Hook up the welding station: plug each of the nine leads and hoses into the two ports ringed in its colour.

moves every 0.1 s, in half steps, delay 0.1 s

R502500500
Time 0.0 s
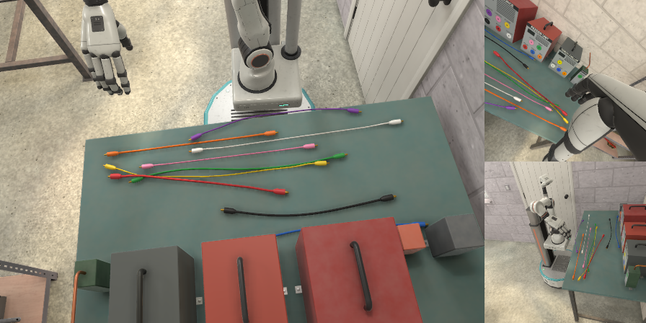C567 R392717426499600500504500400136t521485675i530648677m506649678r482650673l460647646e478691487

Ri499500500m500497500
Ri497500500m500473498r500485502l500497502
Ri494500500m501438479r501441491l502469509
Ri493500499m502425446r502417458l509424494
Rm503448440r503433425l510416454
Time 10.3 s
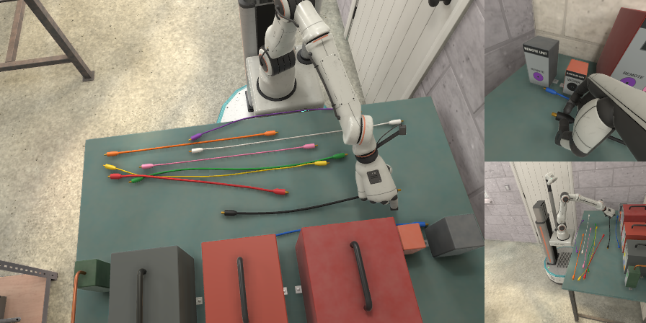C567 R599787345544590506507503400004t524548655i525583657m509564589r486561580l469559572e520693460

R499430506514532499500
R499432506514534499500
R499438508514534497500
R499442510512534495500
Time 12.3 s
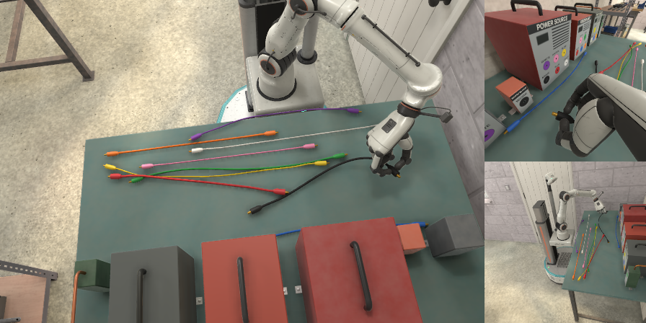C567 R598777357523584452405508469004t523548655i525583657m509564589r486561580l469559572e536697460

R510556439497530510500
R510548421499526506500
R508534423498520502500
R505522433498514500500
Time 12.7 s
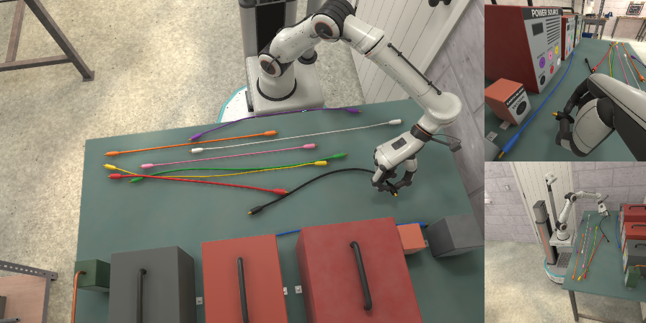C567 R600788344507585447401501488004t523548655i525583657m509564589r486561580l469559572e550707448

R505512451498508500500
R503506466498504498500
R503500486t503512494
hold
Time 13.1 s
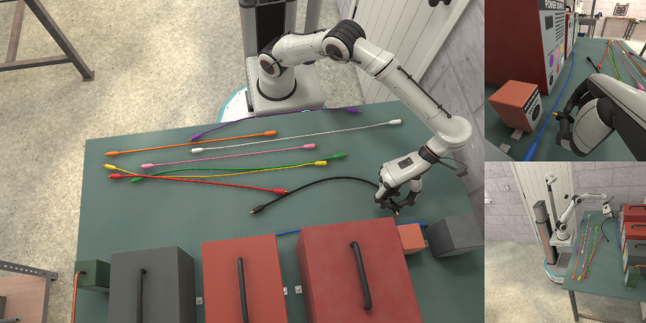C567 R601792332502584446400500496004t523548655i525583657m509564589r486561580l469559572e557716439

hold
hold
R502502482500496500500
R504506463500494500500
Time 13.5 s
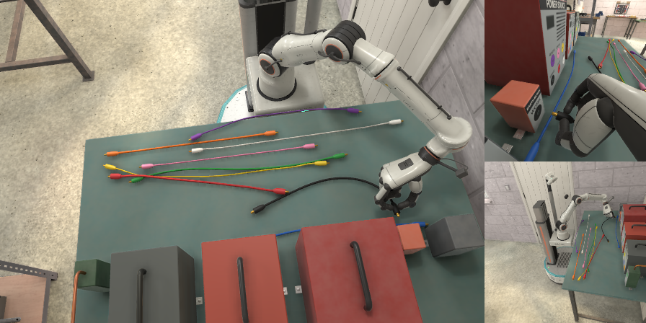C567 R601792332503584446400501496004t524548655i525583657m509564589r486561580l469559572e557716439

R502506462
R501500472500498498500
R502498484
R501498492
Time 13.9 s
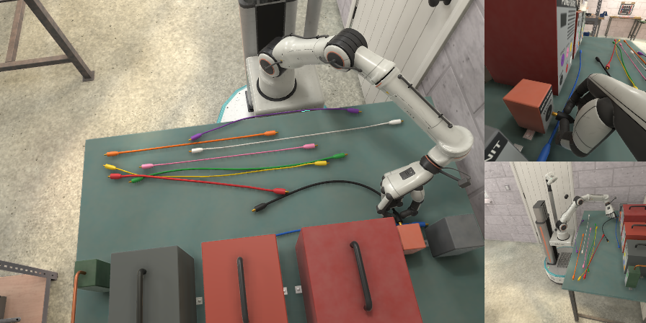C567 R602793324504584446400501493004t524548655i525583657m509564589r486561580l469559572e558720435

R499498494
R497498494
R497496494
R499494494
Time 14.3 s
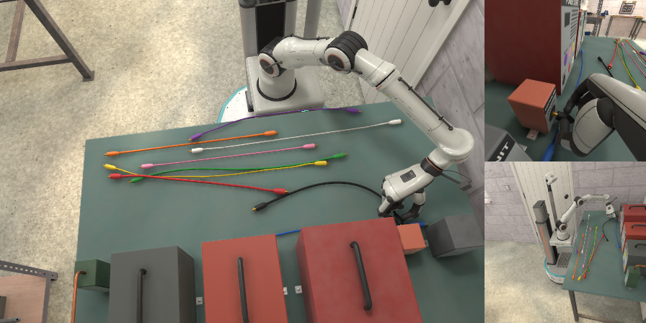C567 R602793323505584446400501493004t523549654i525584657m509564589r486561580l469559572e559721434

hold
R497496494
hold
hold
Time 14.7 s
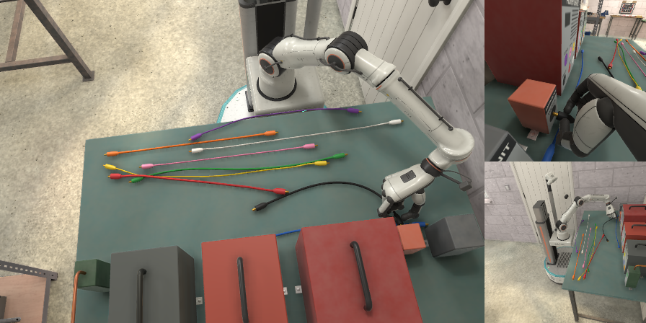C567 R602793323505584446400501493004t523549654i525584657m509564589r486561580l469559572e559721434

R497496506
R496496519
R495498529500500500500
R495498533
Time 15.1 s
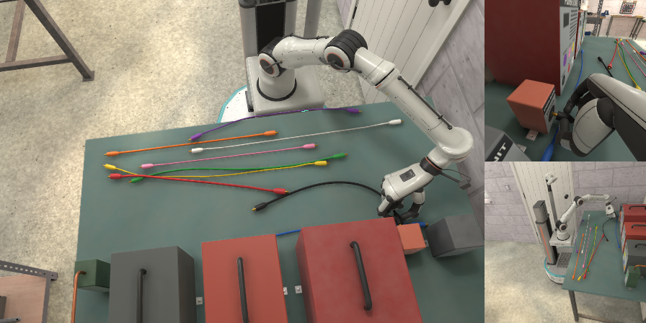C567 R602793324505584446400501492004t524549654i525584657m509564589r486561580l469559572e558720435

R493496535
R493498531
R496498519
hold
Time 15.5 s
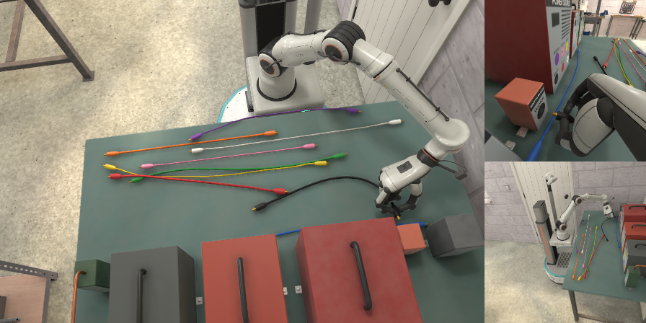C567 R601793331505584446400501492004t524549654i525583657m509564589r486561580l469559572e556715439

hold
hold
R498500484502504500500
R501502466502508500500
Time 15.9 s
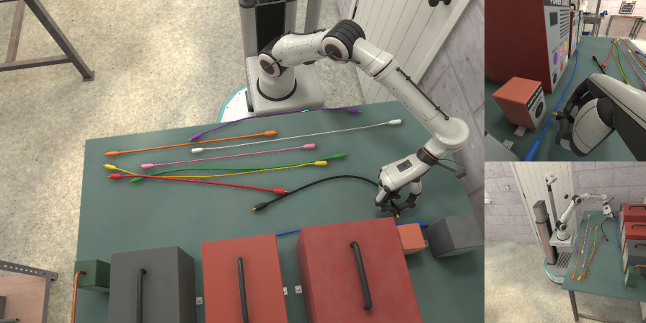C567 R601793331505584446400501492004t524549654i525583657m509564589r486561580l469559572e556715439

R502504464500508502500
R501500472
R500498484
R499496492500500498500
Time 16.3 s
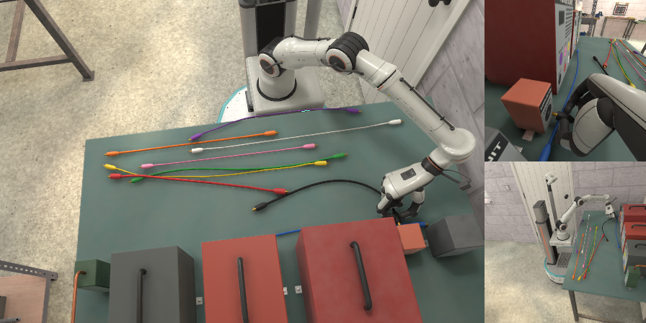C567 R602794324501585447400500497004t524549654i525583657m509564589r486561580l469559572e560722433

R500498496
R499496494
R499498494
R498498496
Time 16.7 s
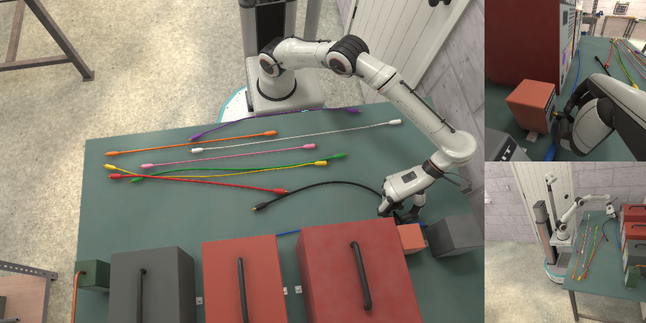C567 R602794323502585447400500497004t524549654i525583657m509564589r486561580l469559572e560724432

Rt503511495
hold
hold
R500492498
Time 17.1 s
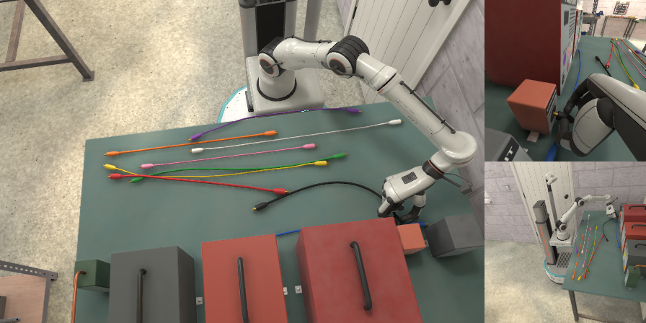C567 R602794322502585447400500497004t524549654i525583657m509564589r486561580l469559572e560724432

R502488498
R500488498
R500488496
R499486494
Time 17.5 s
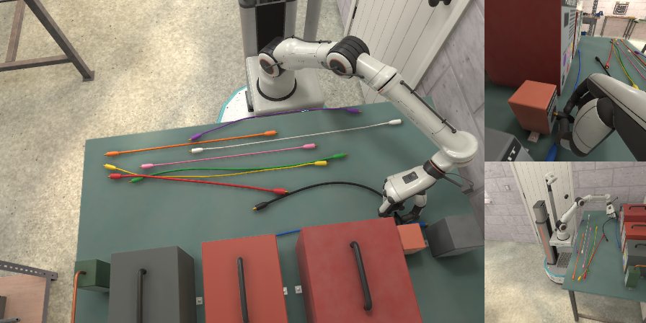C567 R602793322502585447400500497004t524549654i525584657m509564589r486561580l469559572e560724432

R499486494
R499488494
hold
hold
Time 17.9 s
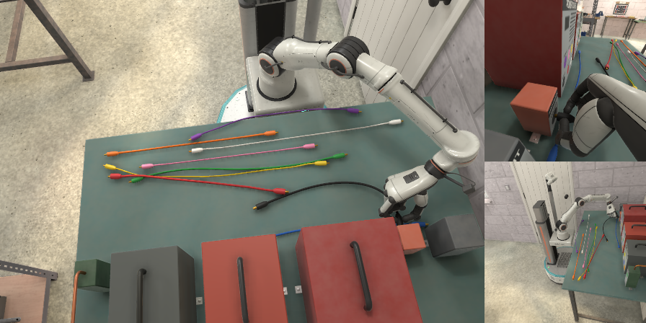C567 R602791321502585447400501497004t524549654i525584657m509564589r486561580l469559572e560725432

hold
R500496496
R499496492t503515493i503484491
R501494490t503516493
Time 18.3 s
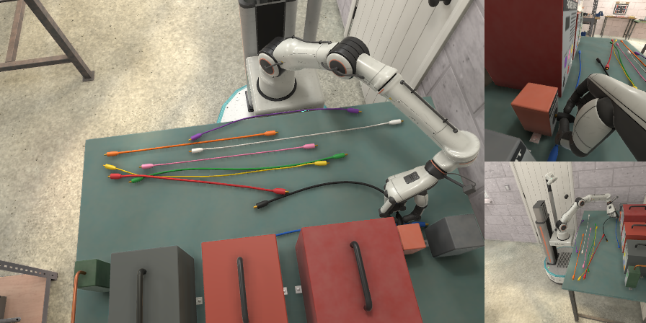C567 R603791321502585447400501497004t524549654i525584657m509564589r486561580l469559572e560725432

R501494488t504516493i504483490
R501496486
R501496486
R501494488
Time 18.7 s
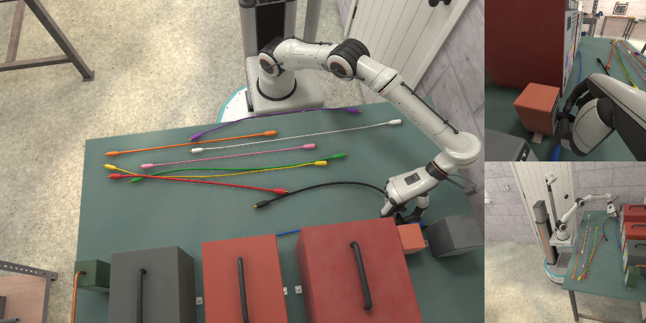C567 R603791320502585447400501497003t523550654i528584657m509564589r486561580l469559572e561726431

hold
hold
hold
R500496498t503508497i500491495
R498496502t500500499i500499500
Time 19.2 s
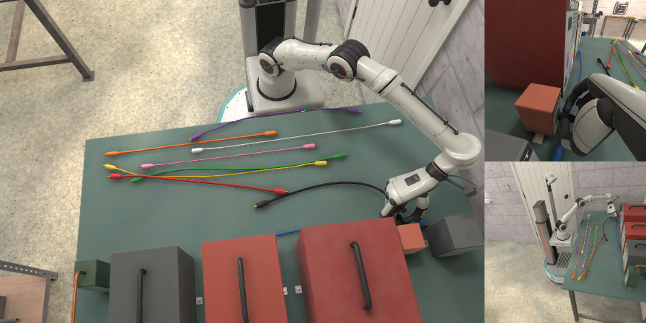C567 R603791320502585447400501497003t523549654i528584657m509564589r486561580l469559572e561727430

R498496504t500499500i500501500
Rt500498500i500502500
Rt500497501i500503500
R498498504t500496500i500503500
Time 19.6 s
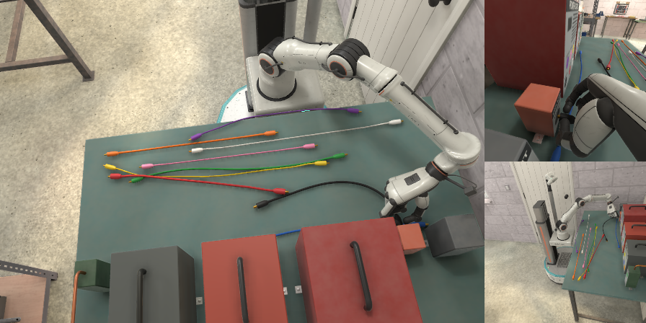C567 R603791320502585447400500497006t523548654i527586657m509564589r486561580l469559572e561726431

R494502517500494500500t501495500i499506499m500498506r500500504l501497503
R491508531500490500500t501496500i498504499m500497510r500498505l500498504
R488510539500488500500m500497511r500496506l501498508
R488510537500488500500i498501500m500500509r500498508l500500505
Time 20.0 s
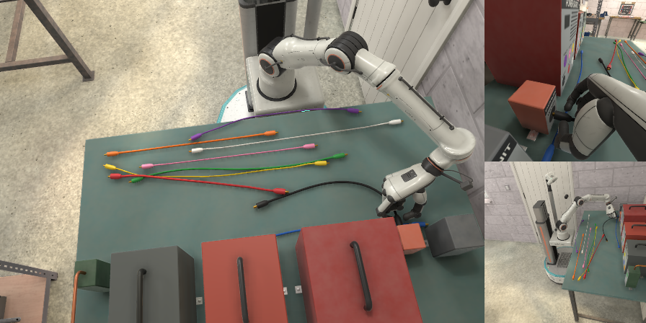C567 R602793324505584447400500492012t524543654i526591656m509561597r486559584l469557576e559721434

R492506523i499500500m500501506r500499506l501500503
Rr500501505l500500502
Rr500500503l500500502
Rt501503500i500497500m500500501r500500503l501499504
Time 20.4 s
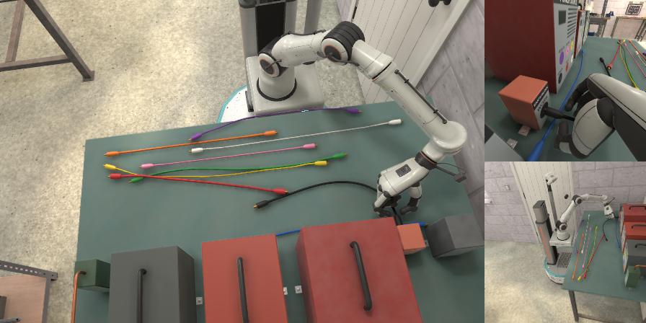C567 R601794328507584447401500488013t524542654i525591656m509562604r486557592l469557582e556716438

Rt500505500i500495500
Ri500495500
Ri501495500
Rt501502500i501495500
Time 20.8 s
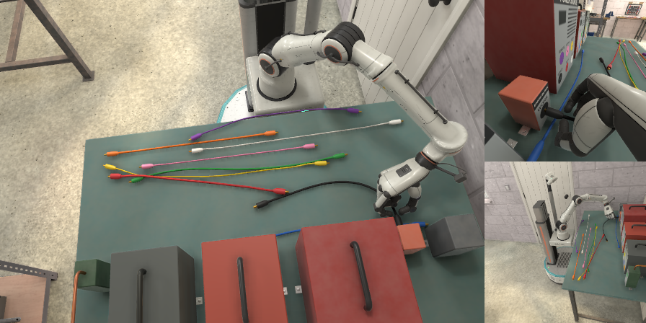C567 R601794328507585447401500488006t524547654i525587657m509562605r486557594l470556585e556716438

Ri501495500
Rt500503500i500495500
Rt500503500i500495500
Rt500504500i501495500
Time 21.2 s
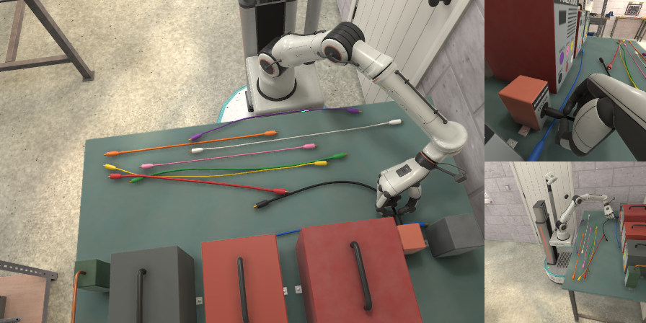C567 R601794328507585447401500488001t524549654i526581657m509562605r486557594l470556585e556716438

Rt500504500i501494499
Rt500504500i500499499
Rt500503498i500495497r500500499l500500499
Rt501510495i502489494m500500496r500500496l500500497
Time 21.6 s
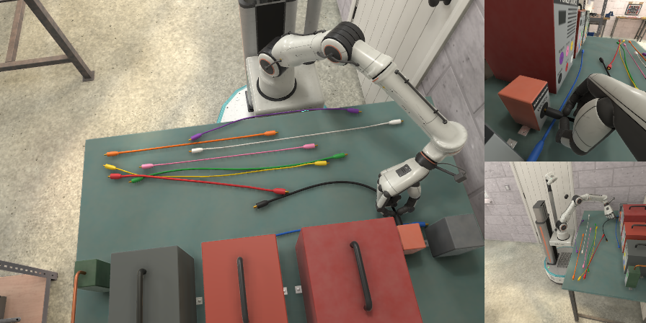C567 R601794328507585447401500488000t524552655i526579658m509562605r486557594l470556585e556716438

Rt502515492i503483490l501500496
Rt502517492i504482490m500500495r500500496l501501496
Rm500500495r500500496l501501496
Ri504482489r500500496l501501497
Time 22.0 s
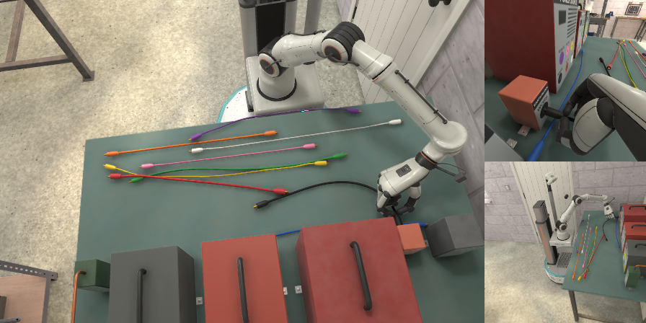C567 R601794328507585447401500488000t524552655i526578658m509562600r486557589l470556580e556716438

Ri504481489m500500496r500501496l500501497
Rt502518491m500500496r500501496l500501497
hold
R500492498m500500496r499501496l500501497
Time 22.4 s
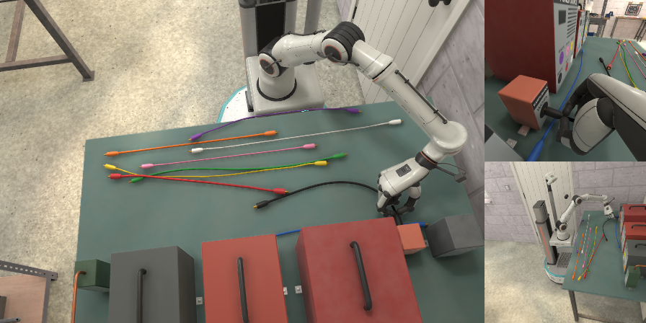C567 R601794328507585447401500488000t524552655i526577658m510562594r486558584l470558576e556716438

R501488494
R501488490m500501497r499501497l500501498
R501490486
R500492484m500502498r500502499
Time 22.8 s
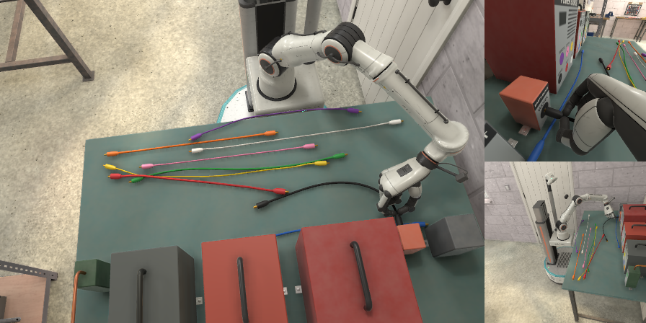C567 R602793328506585448401500488000t524553655i526578658m510563590r486559580l469559573e556717438

R502492482
R502492480
R502492480
R502494482
